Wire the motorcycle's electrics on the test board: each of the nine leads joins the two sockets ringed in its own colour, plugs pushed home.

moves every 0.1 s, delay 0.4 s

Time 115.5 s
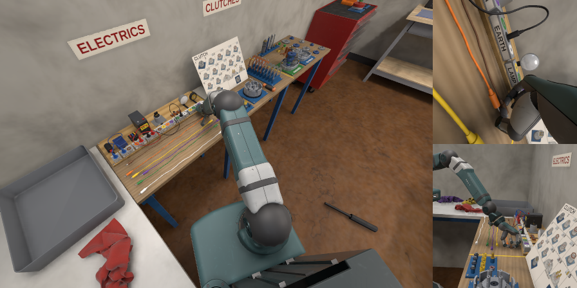C554 R485695448531587538426497567001t518535606i519557608m507543570e510589348

R499473499500503503500m500500497
R499458496501509510500
R496448493501515518500
R489447486500519526500m500501499
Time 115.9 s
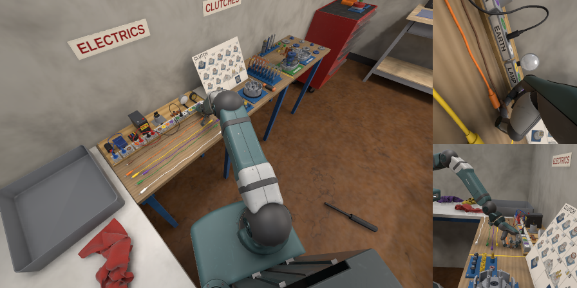C554 R485694448531587538426497567001t518535606i518557608m507543566e510589347

R481454478499520531500t501510495i502491495
R474467471499519533500t501512493i502489493m500502499
R468481466499517535500t502514492i503487492
R465492463498515536500t502516490i503485490
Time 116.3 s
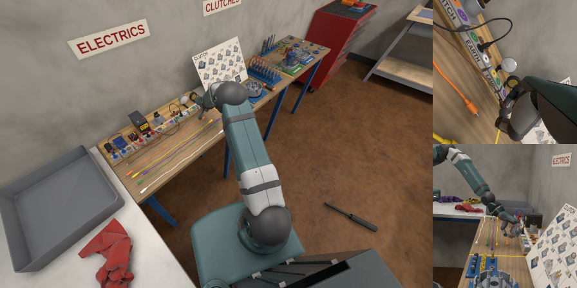C554 R483678446522591536437485576001t518535606i518557608m507543564e512576342

R464498463496513537500t503518489i504483489
R464501463495511537500t503520487i504482488
R463503463494509537500
R459505464492507538500t502521486i504481487
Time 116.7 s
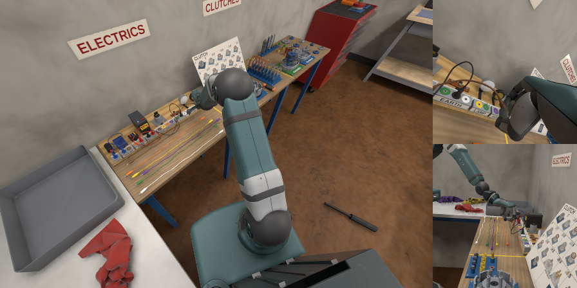C554 R471663435485593534474463589002t518535606i518557608m507545563e510563333

R454507466491505538500
R449513474490502535500
R447517484490500530500
R453520494492499522500
